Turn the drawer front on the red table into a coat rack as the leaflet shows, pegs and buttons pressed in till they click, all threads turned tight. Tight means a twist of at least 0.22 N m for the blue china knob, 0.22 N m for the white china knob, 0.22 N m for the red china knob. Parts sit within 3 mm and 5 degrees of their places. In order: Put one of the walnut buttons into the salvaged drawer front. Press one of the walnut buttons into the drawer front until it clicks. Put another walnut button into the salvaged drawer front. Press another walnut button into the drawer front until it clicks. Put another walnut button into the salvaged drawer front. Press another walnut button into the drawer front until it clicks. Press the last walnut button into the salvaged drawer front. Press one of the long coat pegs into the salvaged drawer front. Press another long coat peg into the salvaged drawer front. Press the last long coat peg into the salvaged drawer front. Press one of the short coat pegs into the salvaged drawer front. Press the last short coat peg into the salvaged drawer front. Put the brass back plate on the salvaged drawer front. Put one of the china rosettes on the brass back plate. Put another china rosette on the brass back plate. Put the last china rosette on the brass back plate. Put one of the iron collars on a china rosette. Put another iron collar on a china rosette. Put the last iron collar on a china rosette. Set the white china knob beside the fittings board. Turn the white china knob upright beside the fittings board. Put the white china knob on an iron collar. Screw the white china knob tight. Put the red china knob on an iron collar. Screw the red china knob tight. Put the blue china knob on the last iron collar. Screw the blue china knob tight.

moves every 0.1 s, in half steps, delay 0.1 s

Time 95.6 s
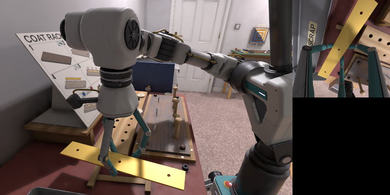C525 R487569321500600500534500594050t500465699i524517698m476517698e516512405

R533418583500552500500
R541450604500552500500e496468610
R547474614500552500500
R551490619500552500500
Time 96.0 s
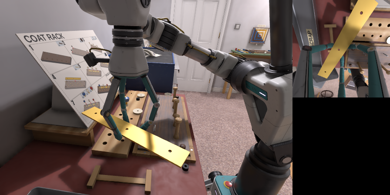C525 R492557336499600499562501578050t500465699i523517698m476517698e515505423

R551494619502552499500
R551496619501552497500
R550496617501552497500
R550496617502552499500
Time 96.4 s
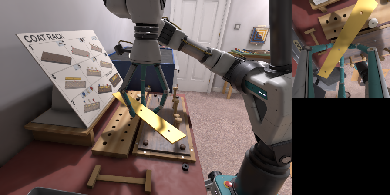C525 R501556358499600499584501554050t500465699i523517698m476517698e517504446

R550496617502552499500e535500617
R550504617502552499500e541504615
R548516611501552497500e545512613
R542542596501552497500
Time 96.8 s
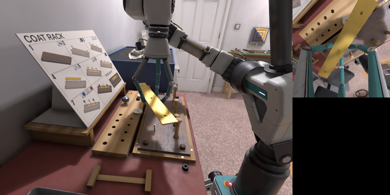C525 R509557379499600500597501525050t500465699i523517698m476517698e524504468

R532566576502552499500
R522574548502544499500
R513564522502534499500
R506542506
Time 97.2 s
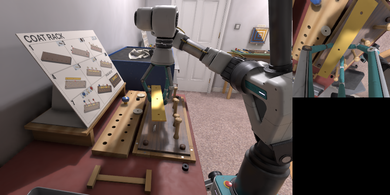C525 R513567392499600500600501497050t500465699i523517698m476517698e528509478

R502524499500508500500
R501508497
hold
R503496498
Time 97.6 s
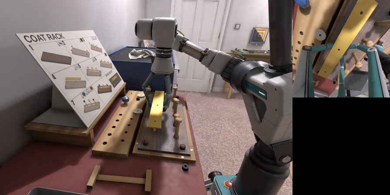C525 R514574393500600500599500489049t500465699i523517698m476517698e528512480

hold
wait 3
R502494496
hold
hold
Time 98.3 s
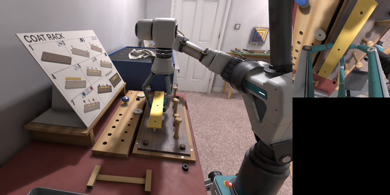C525 R514574393500600500599500489049t500465699i523517698m476517698e528512480

hold
hold
R502498496500500504500
R501500495501500506500
R502504496501500506500
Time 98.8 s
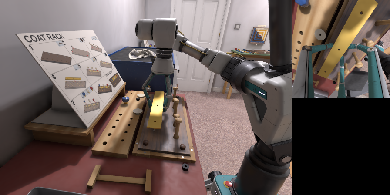C525 R514575393498600500599502489049t500465699i523517698m476517698e528511480

R502506496
R503508498
R502508499
R502508499
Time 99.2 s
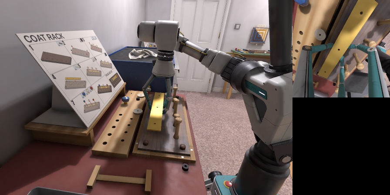C525 R514577392497600500599503489049t500465699i523517698m476517698e527512480

R503508498
R502508496
R502506496
hold
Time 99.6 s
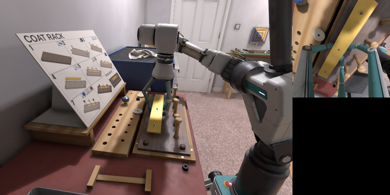C525 R514579392497600500599503489049t500465699i523517698m476517698e527513480

hold
hold
R503498498
R502500499
R502502499
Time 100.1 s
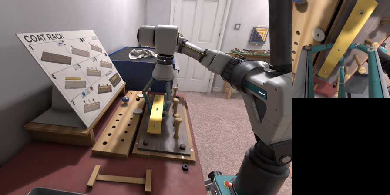C525 R514580392497600500599503489049t500465699i523517698m476517698e527513480

R502504499t500509499
Rt500506500i500496500m500496500
R503500498t500499500i507500501m494500501
Rt500496500i511503501m489503501
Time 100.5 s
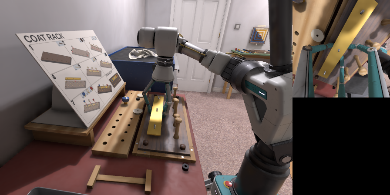C525 R514581392497600500599503489051t500464700i524517698m476517699e527514480

Rt500496500i511503501m489503501
Rt500497500i508503500m491503500
Ri503501500m497501500
Rm499500500
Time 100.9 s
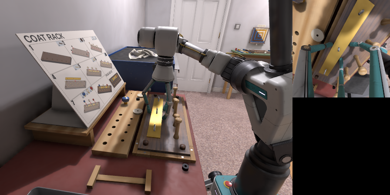C525 R514581392497600500599503489069t500460699i536521699m464521699e527514480

Ri499500500m501500500
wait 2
R502478499m501499500e505490501
R503456498e508482502
R503428498e513466499
R505412497
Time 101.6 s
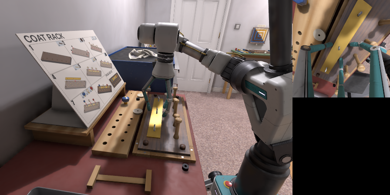C525 R514575392497600500599503489068t500460699i535521699m465520699e528511480

R505412497
R505424497
R503452498
hold
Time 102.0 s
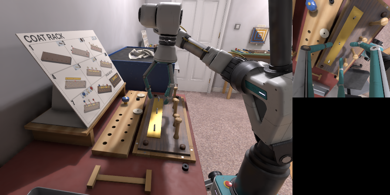C525 R515561392497600500599503489068t500460699i535521699m465520699e530505478

hold
hold
R503498498 B500499499
B499494489
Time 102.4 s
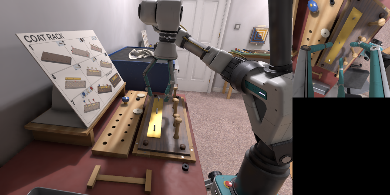C525 R514561392497600500599503489068t500460699i535521699m465520699e530504478

B498486472
B497479460
B497478459
B498484469
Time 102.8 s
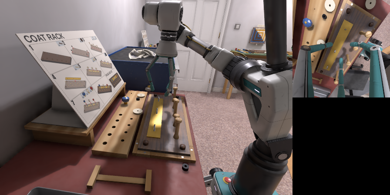C525 R518561412497600501598503479068t500460699i535521699m465520699e542505497

hold
hold
hold
hold
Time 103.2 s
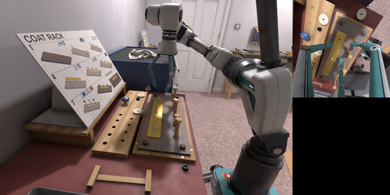C525 R518561416497600501597503477068t500460699i535521699m465520699e544504499

hold
hold
R504504519500484500500t500504500i497498500m503498500 B500500500
R505510535502466499500t500505500i496497500m504498500
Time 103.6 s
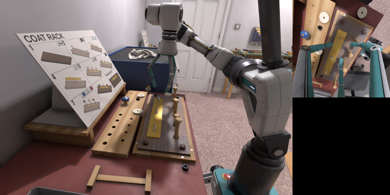C525 R519561417497600501598503479067t500460699i535520699m465519699e545505500

R506514545502442499500t500505500m504498500
R505516551502424499500t500505500i496498500m504498500
R506516552502414499500t500505500i496498500m504498500
R506516552503410498500t500505500i496498500m504498500e526542543
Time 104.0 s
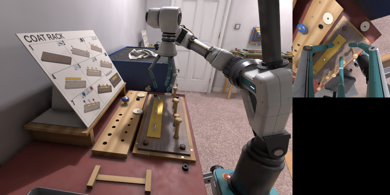C525 R519564425497600500599503514056t500467699i530518699m470517699e547510505

R505516551503410498500t500505500i496498500m504498500e527542542
R507516550503408498500t500505500i496498500m504498500e532536541
R505516551502408499500t500505500i496498500m504498500
R506518552502408499500t500505500i496497500m504498500
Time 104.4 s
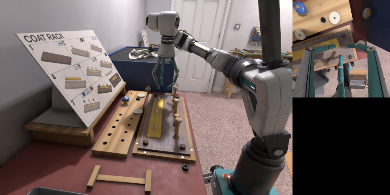C525 R520567435498600500572501570043t500474699i525515699m475514699e553518514

R506518552502410499500t500505500i496497500m504498500
R506516552502410499500t500505500i496498500m504498500
R505516551502408499500t500505500i496498500m504497500
R506516552502408499500t500505500i496498500m504497500e540534532
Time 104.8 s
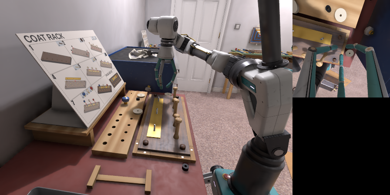C525 R520570444499600500530501595032t500480699i520512699m480512699e558524519

R505518551502408499500t500505500i497498500m504498500e542530531
R506522548502412499500t500505500i497498500m504498500e545528532
R505530539502424499500t500505500i497498500m504498500
R503532528502442499500t500505500i497498500m504498500
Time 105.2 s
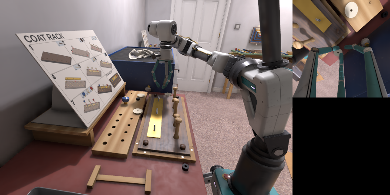C525 R521575454500600500470500596019t500487699i516509699m485509699e566530526

R504528514500466500500t500504500i497498500m504498500
R502518503500484500500i497498500m504498500
R502510499i497498500m504497500
Ri497498500m504497500
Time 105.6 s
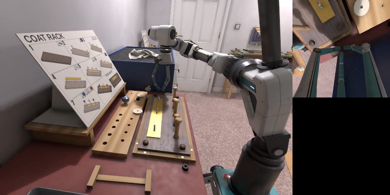C525 R521579456500600500456500590011t500491699i512507699m490506699e568532527

Ri497498500
Ri497498500
Rt500503499i497498499m504498499
Rt500501500i499500500m500501500
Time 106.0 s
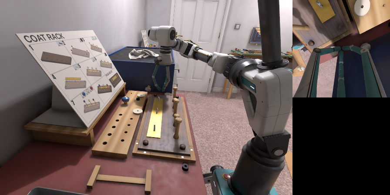C525 R521580456500600500456500590004t500492699i508504699m494504699e568533527

R502506496i499500500m499501500
R501514495t500499501i500500501
R501522495
R501524497
